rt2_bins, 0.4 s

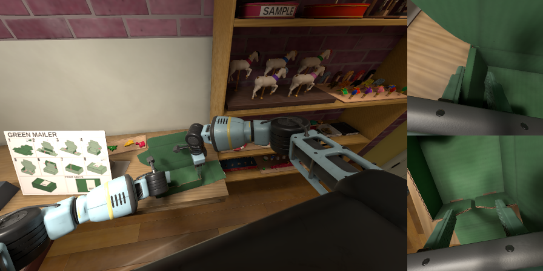R 508 -115 72, 2 0 -100, 100 0 2, 63. L 539 84 35, 66 13 -74, -1 -98 -18, 33. Base. Camera 117 -24 630, 71 -23 -66, -30 -95 0

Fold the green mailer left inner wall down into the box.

0 128 128 128 128 128 128 107 128 130 131 116 121 127 199 128 128 128
